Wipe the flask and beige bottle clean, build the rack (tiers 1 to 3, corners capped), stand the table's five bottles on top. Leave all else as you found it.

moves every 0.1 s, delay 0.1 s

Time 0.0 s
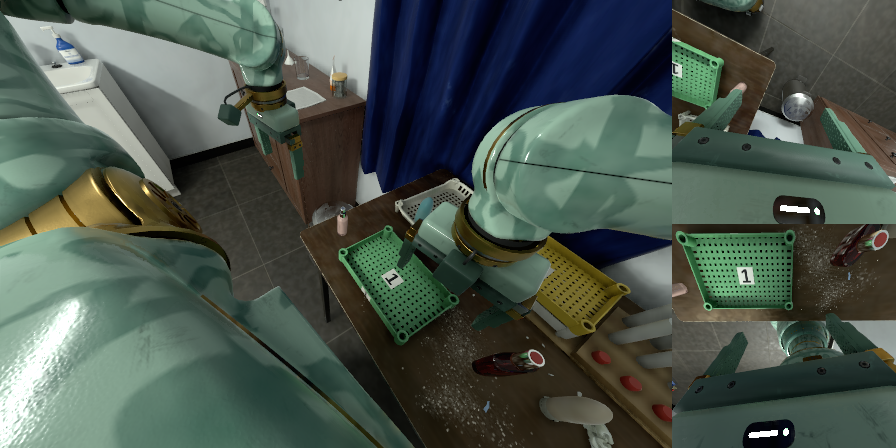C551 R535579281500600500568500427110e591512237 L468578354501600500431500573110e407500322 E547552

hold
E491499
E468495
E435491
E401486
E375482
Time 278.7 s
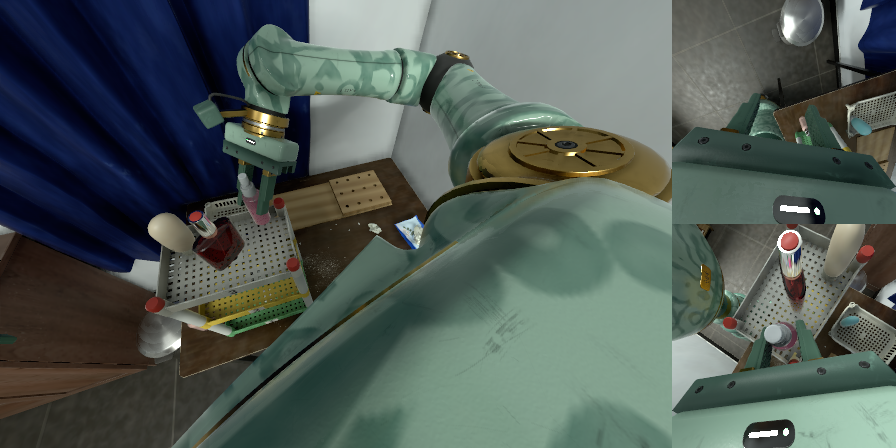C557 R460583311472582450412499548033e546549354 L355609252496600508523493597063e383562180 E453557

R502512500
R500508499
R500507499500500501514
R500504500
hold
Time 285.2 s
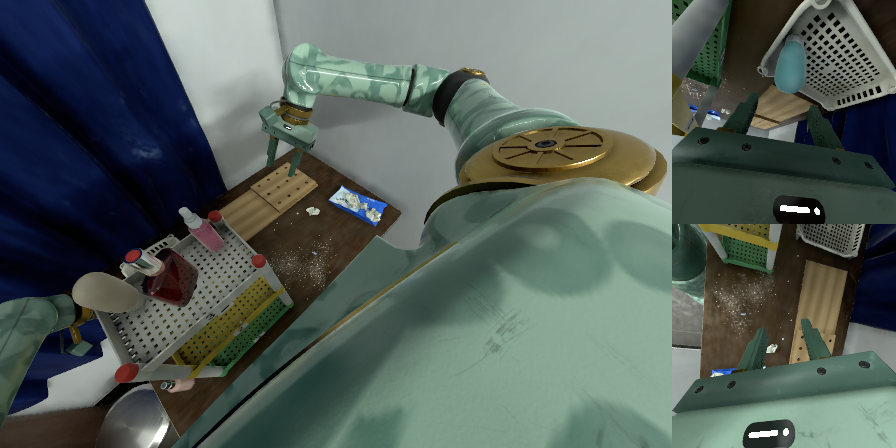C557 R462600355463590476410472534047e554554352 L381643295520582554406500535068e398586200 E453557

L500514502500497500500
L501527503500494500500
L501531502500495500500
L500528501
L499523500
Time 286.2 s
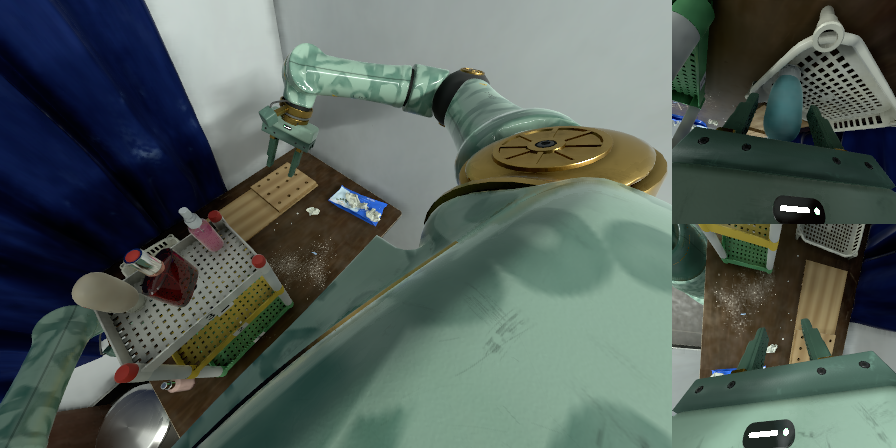C557 R462600355463590476410472534047e554554352 L381661296517582555404501530068e404591206 E453557

hold
L501499499500500500497
hold
L500500500500500500497
L500500500
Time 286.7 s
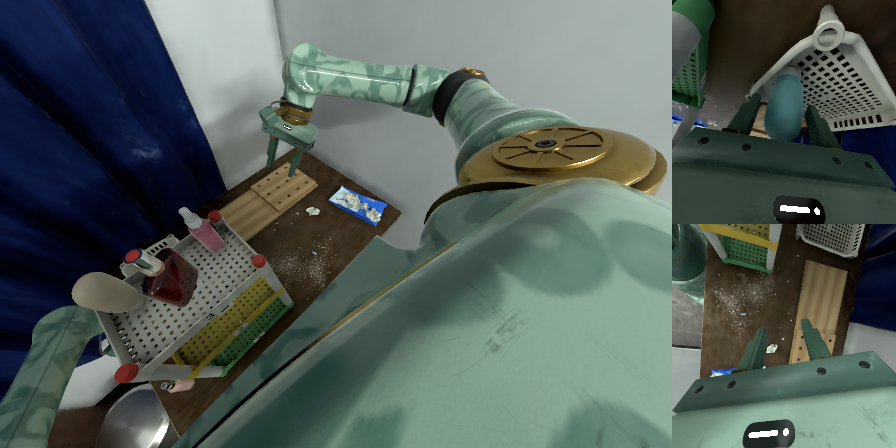C557 R462600355463590476410472534047e554554352 L381661296517582555404500530062e404591206 E453557

L500499500500500500497
hold
L500499500500500500497
hold
L500500500500500500497
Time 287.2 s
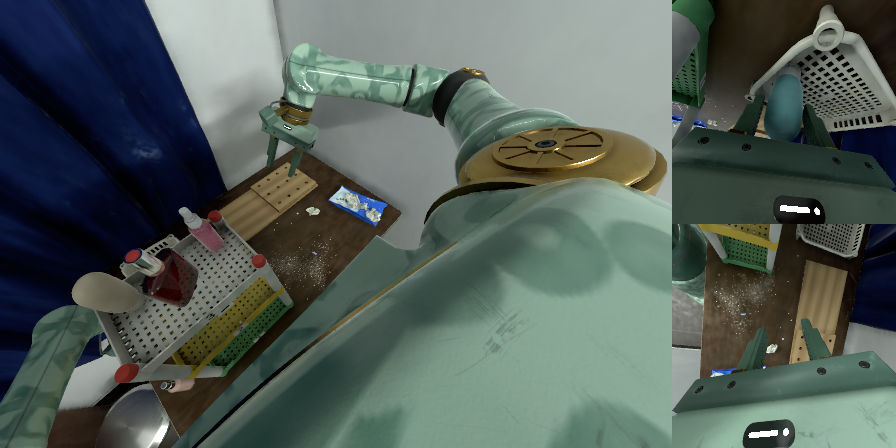C557 R462600355463590476410472534047e554554352 L381661296517582555404500530053e404591206 E453557

hold
L500499500500499500497
L501499500
L501500499500500500497
hold
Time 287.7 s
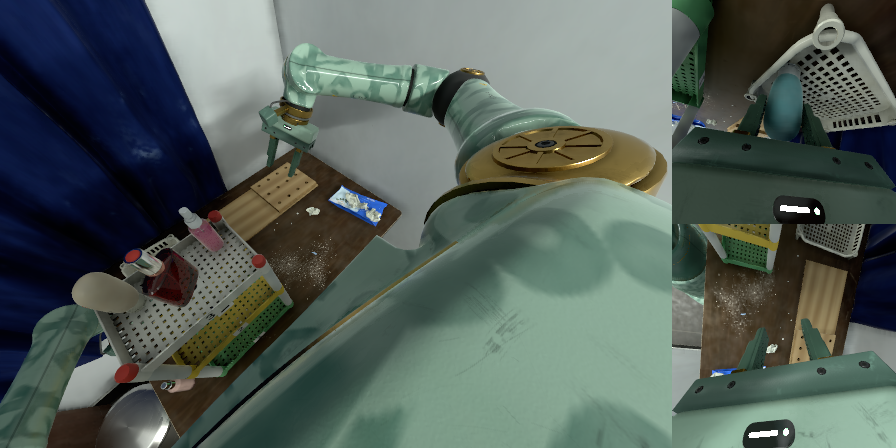C557 R462600355463590476410472534047e554554352 L381661297516582555404500529047e404591206 E453557

L500500499500500500497
hold
L500500500500500500497
hold
hold
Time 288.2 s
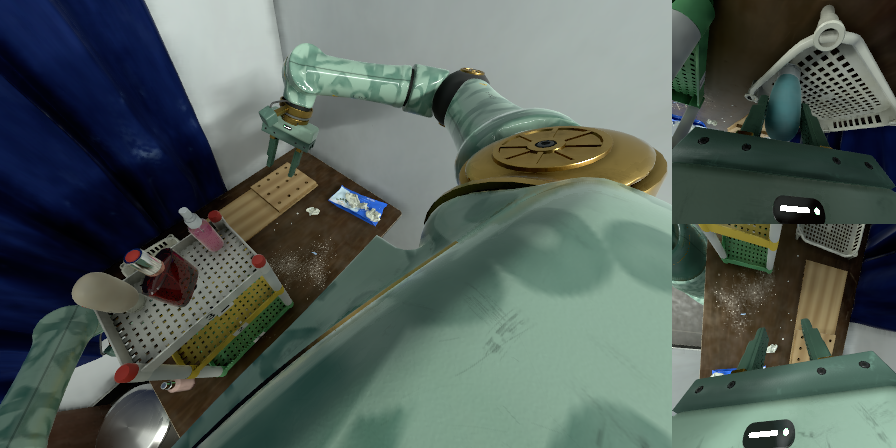C557 R462600355463590476410472534047e554554352 L381661296517582555404500529042e404591206 E453557

L500500500500500500497
hold
L500490500
L500473500500500500497
L500454499501502500500
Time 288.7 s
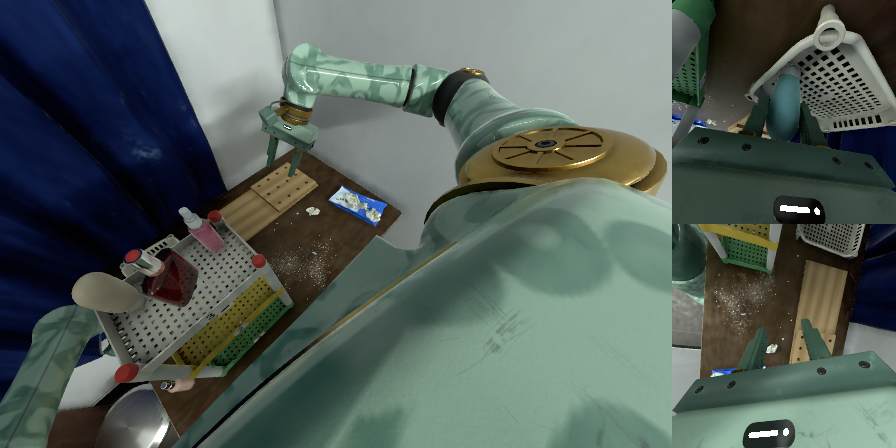C557 R462600355463590476410472534047e554554352 L381660296517582554404500529040e404591205 E453557

L501441496501504500500
L501434493500506500500
L501432490500508500500
L501432485500509499500
L502434480500510499500
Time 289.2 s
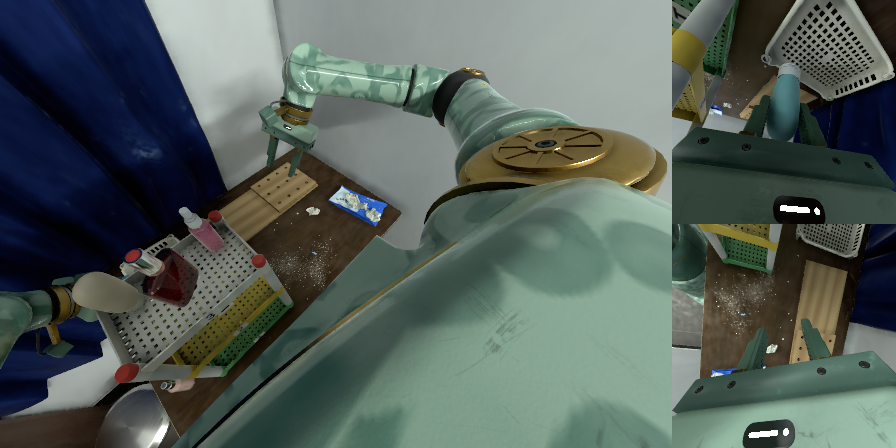C557 R462600355463590476410472534047e554554352 L381630294520582554407499536039e394582196 E453557

L503435476500510499500
L505436473500510500500
L508438470500510500500
L511441467499510499500
L516441466499510499500
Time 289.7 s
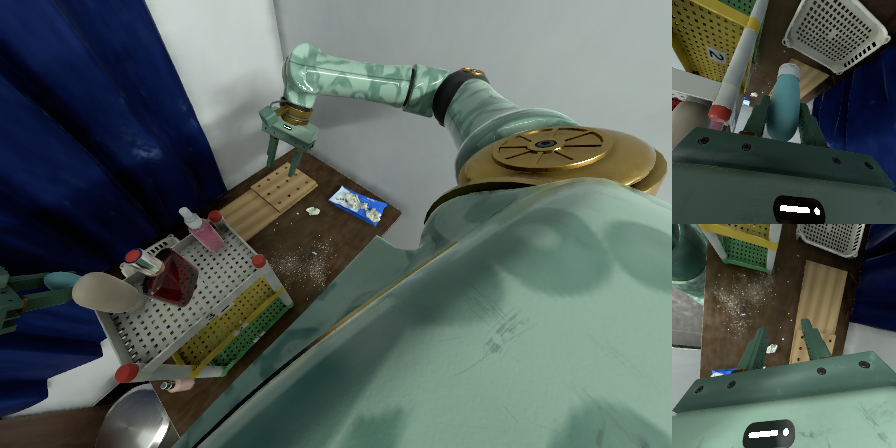C557 R462600355463590476410472534047e554554352 L383597281529582549414499551039e385567185 E453557

L521443466500510499500
L529446467500510499500
L537451470500509499500
L545459475500507499500
L550471484
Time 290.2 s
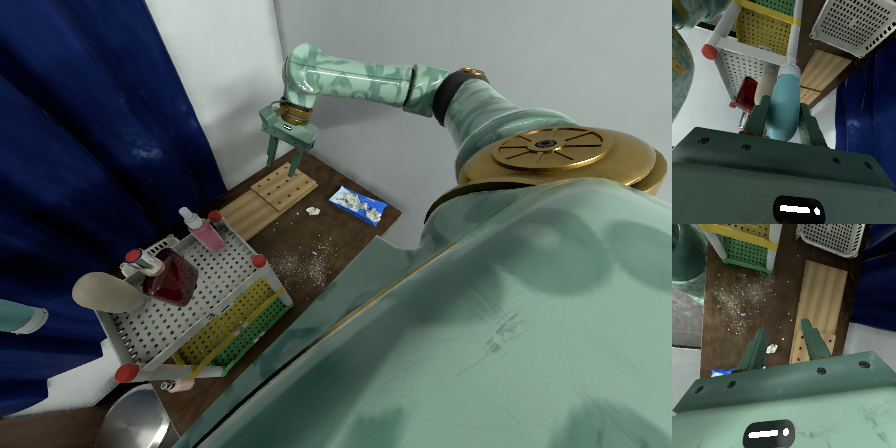C557 R462600355463590476410472534047e554554352 L395568264536582544424499564039e382552173 E453557

L551485492
L548500499
L542516503
L534530505
L523536504
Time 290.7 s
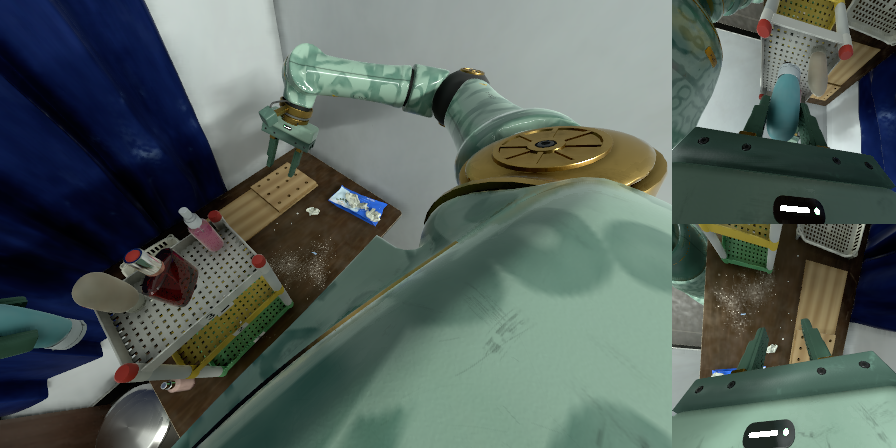C557 R462600355463590476410472534047e554554352 L419564261538582543425500567039e381549173 E453557

L512535502
L505525501
L502512500
hold
hold
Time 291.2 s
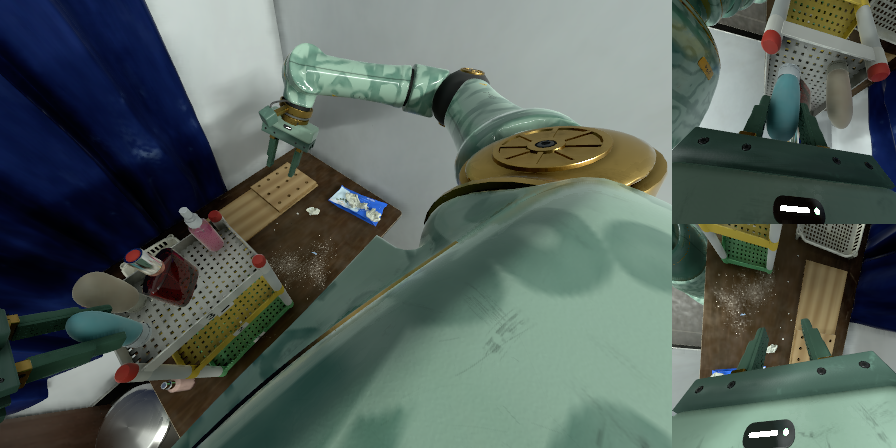C557 R462600355463590476410472534047e554554352 L426579262539582543426500567039e383558174 E453557

hold
hold
hold
L499499499
hold
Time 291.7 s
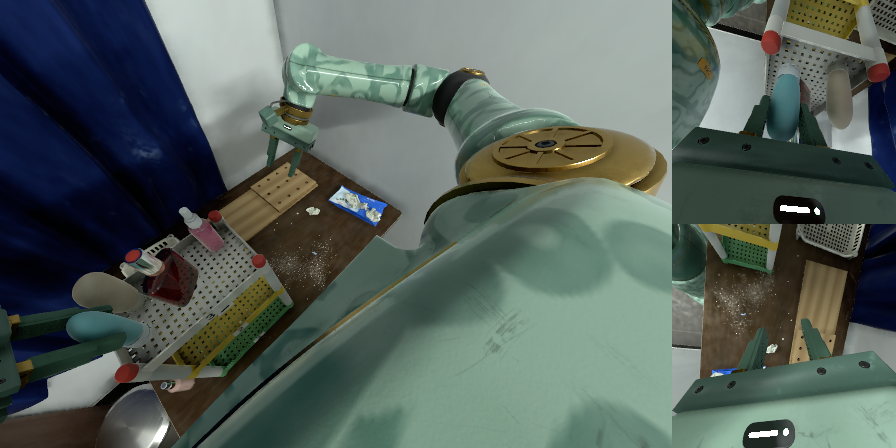C557 R462600355463590476410472534047e554554352 L426579262539582543426500567039e383558173 E453557

hold
hold
L501512502
L502524504
L502522503
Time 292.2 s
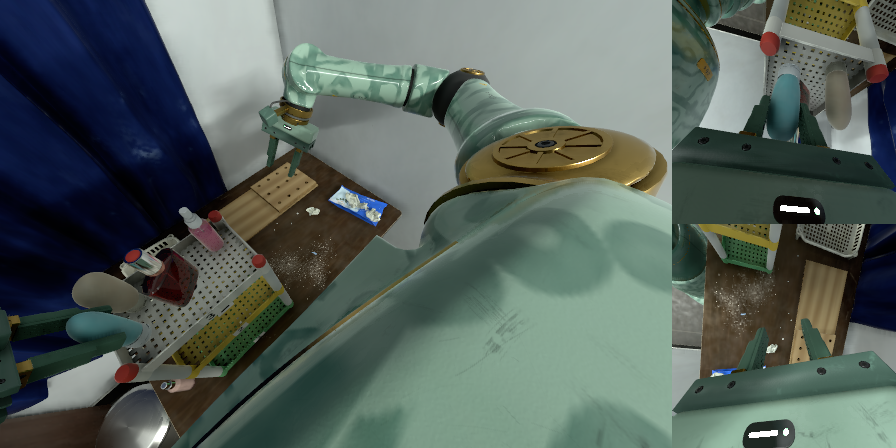C557 R462600355463590476410472534047e554554352 L426581262538582543426500567039e383559173 E453557

L501513501500500500521
hold
hold
L500500500
hold
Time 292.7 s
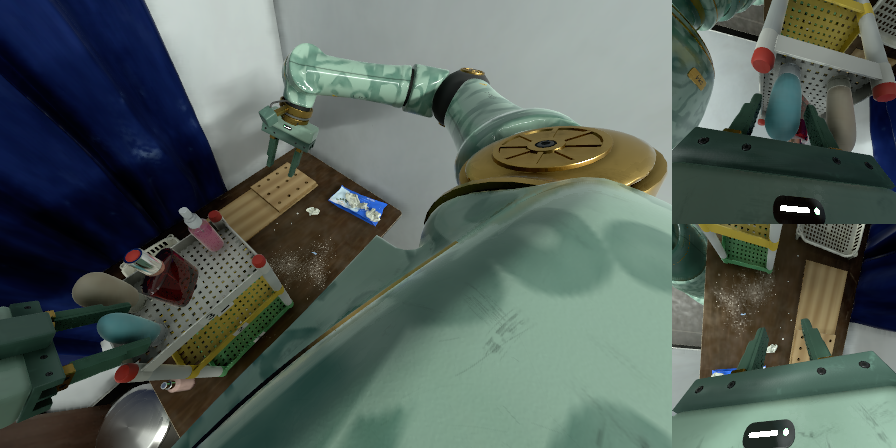C557 R462600355463590476410472534047e554554352 L426588263539582543426500567060e385563173 E453557

hold
hold
L500483499
L499466499
L495457497498500502500
L490459494497501503495
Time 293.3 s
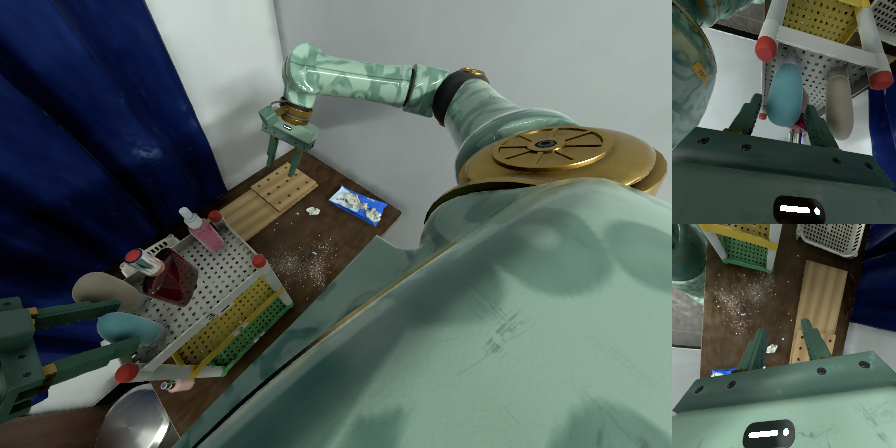C557 R462600355463590476410472534047e554554352 L426581263538582543425500567060e383559174 E453557

L483469489496501504500e495478499
L477484484496501504496
L472500480495500504500
L471515477494501505500
L473533476493501507500
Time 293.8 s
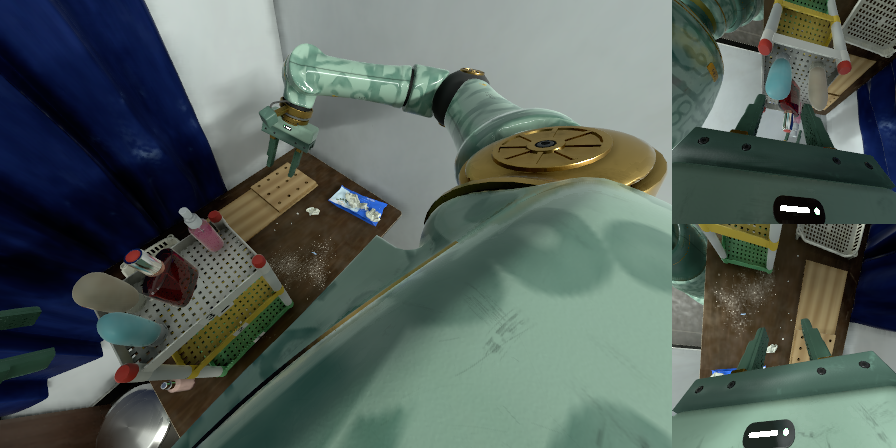C557 R462600355463590476410472534047e554554352 L416568257533587537426500567051e381548171 E453557

L477546478492501509500
L484555481491501509500
L490560484490501509500
L495563488491501509500
L498564492492501508500
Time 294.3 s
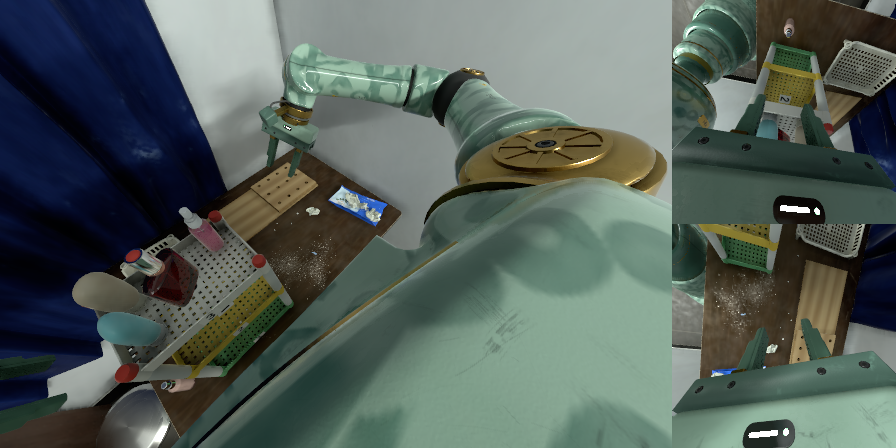C557 R462600355463590476410472534047e554554352 L405593246521595522428500569051e385554163 E453557

L500562495494500506500
L501562496496500504500
L501561498
L502560499
L501550500
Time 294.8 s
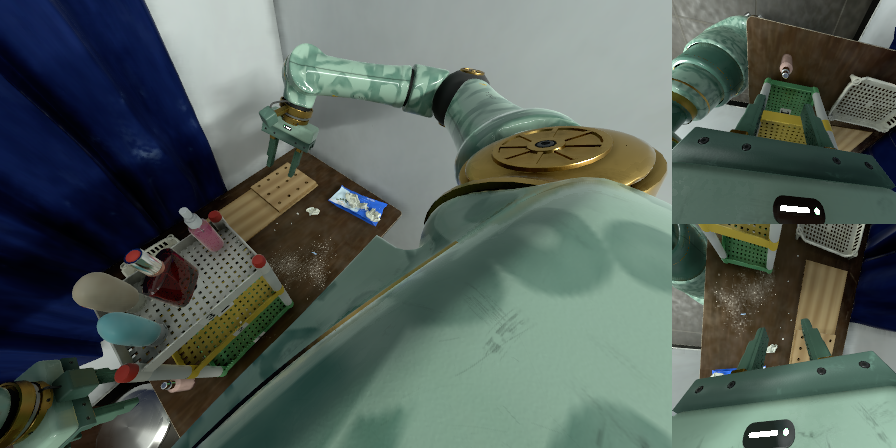C557 R462600355463590476410472534047e554554352 L405627243513598512428501570051e389568164 E453557

L501539500
L501522500
hold
hold
hold
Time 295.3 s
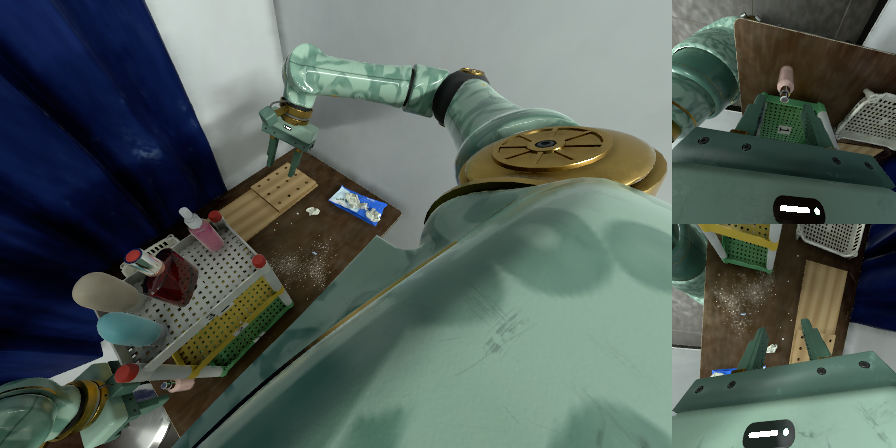C557 R462600355463590476410472534047e554554352 L405644243512598512428501570051e393576165 E453557

L501514501
L501529502
L501538501
L501537500
L501531500e511516503
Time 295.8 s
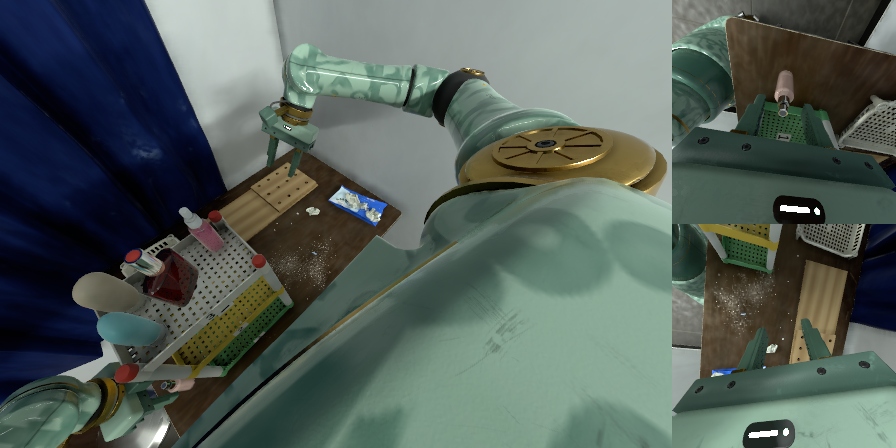C557 R462600355463590476410472534047e554554352 L405654243513598512428501570051e396580167 E453557

L500521500
L500511499
hold
hold
L500499500500500500494
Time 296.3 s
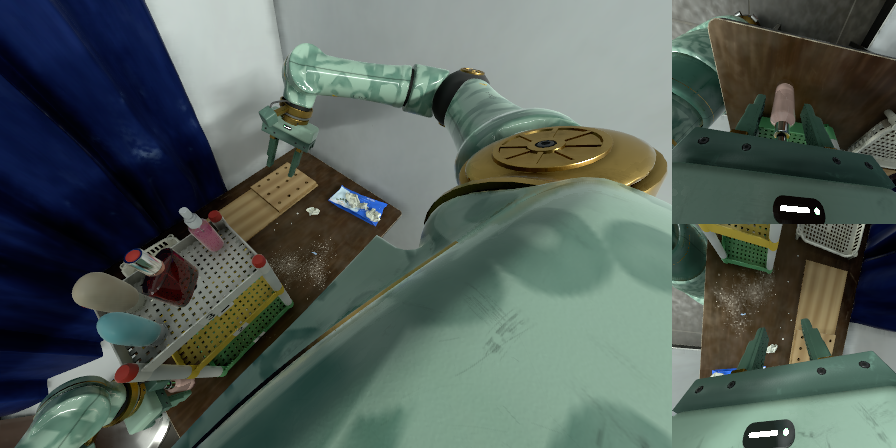C557 R462600355463590476410472534047e554554352 L406664243512598512428500570051e399585168 E453557

hold
L500500500500500500494
hold
L500499499500500500494
hold
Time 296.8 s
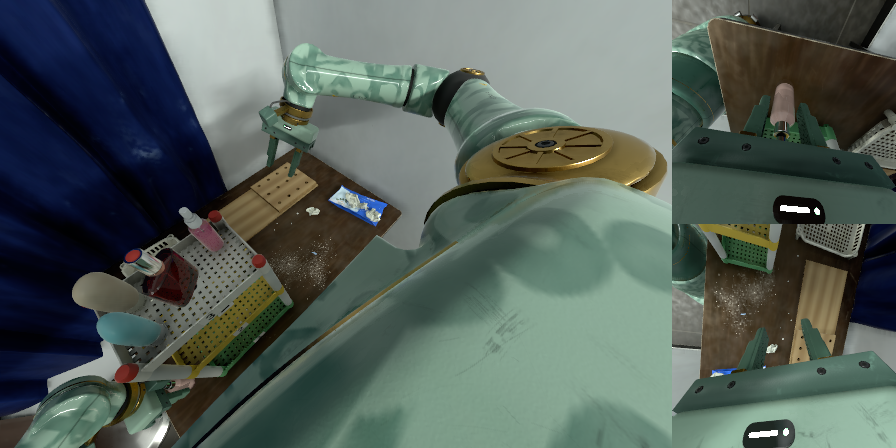C557 R462600355463590476410472534047e554554352 L405664243512598512428500570038e399585168 E453557

L500500500500500500494
hold
L501500500500500500494
hold
hold
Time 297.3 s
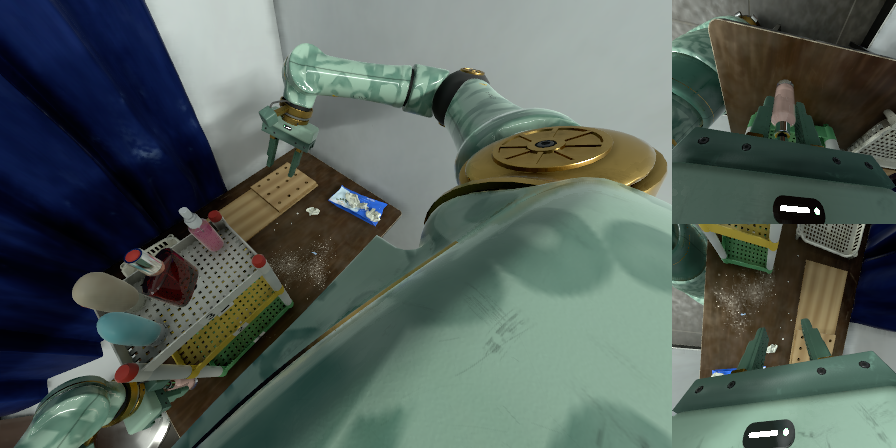C557 R462600355463590476410472534047e554554352 L405664243512598512428500570028e399585168 E453557

hold
L500500500
L500497500
L500483500
L500465500
L499448501
L498439502500500500500
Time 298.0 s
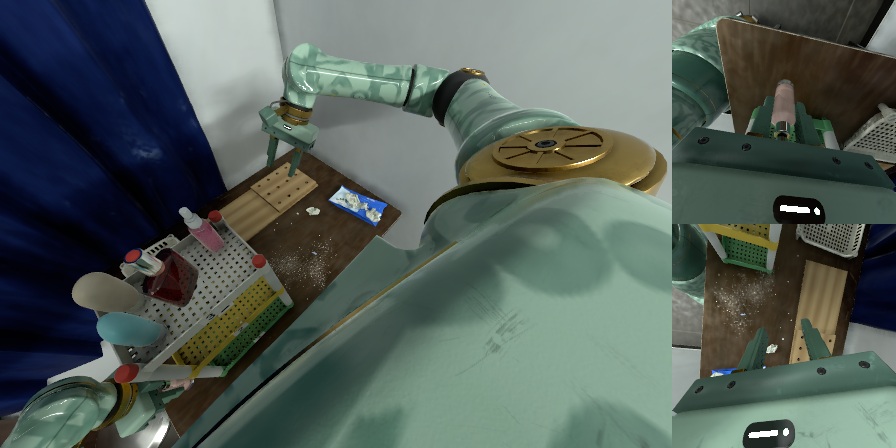C557 R462600355463590476410472534047e554554352 L406657243512598512428500570028e397582166 E453557

L497434503
L497434504
L497434505500499500500
L497434507500498500500
L498433509499493499500
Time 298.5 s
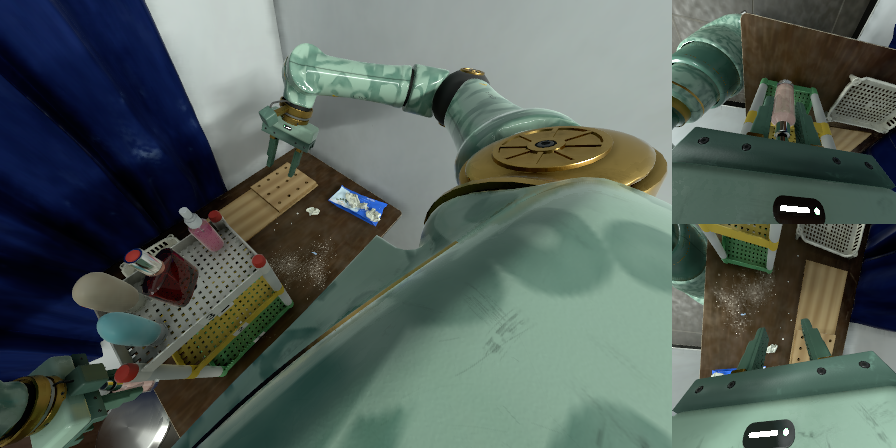C557 R462600355463590476410472534047e554554352 L404624245511598513428499569028e389568166 E453557

L500434511499487499500
L502435513500483500500
L504436515500481500500
L507436517500479499500
L510438520500478499500
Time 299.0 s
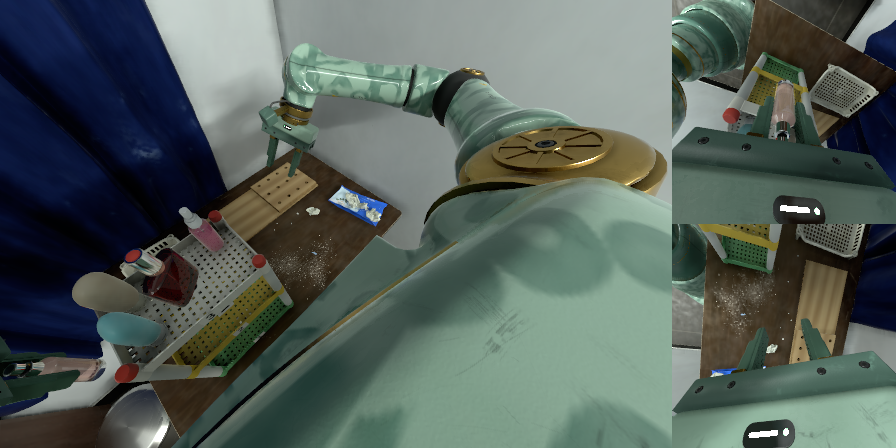C557 R462600355463590476410472534047e554554352 L404589251508598515413499550028e381551174 E453557

L515440524500478500500
L520445526499478500500
L528449530500477500500
L534457532500477500500e510455546
L540468534500477500500
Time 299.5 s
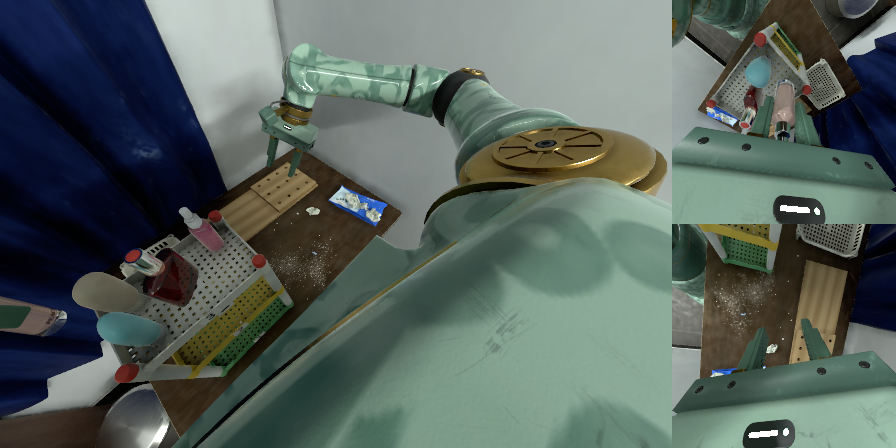C557 R462600355463590476410472534047e554554352 L414559264502599517401500511028e379525193 E453557

L543480535501478499500
L546495535501480499500
L546509532501481500500
L542524527501482500500e523498545
L538537523501482499500e520509541
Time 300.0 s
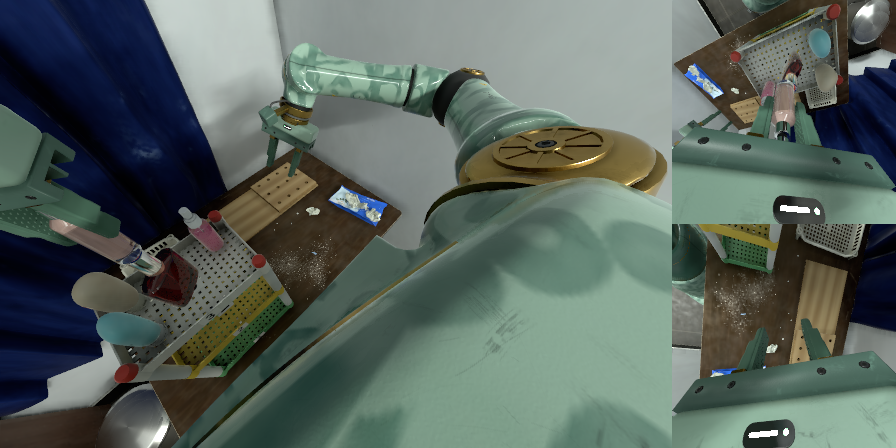C557 R462600355463590476410472534047e554554352 L436552282495599516404499473028e391507219 E453557

L529547517501484499500e515518534
L520551511501487499500
L512545505501493499500
L506536502
L502520500
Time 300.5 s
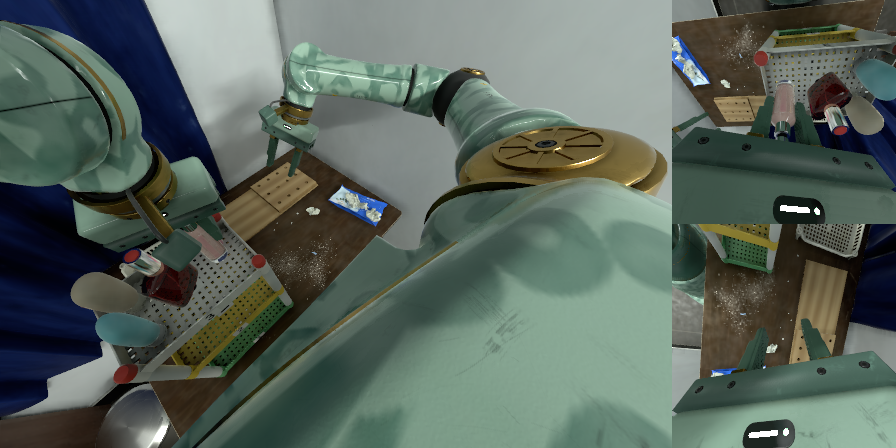C557 R462600354463590476410472534047e554554352 L450574290491599514414500449028e399515236 E453557

hold
hold
hold
L500514499
L499525500
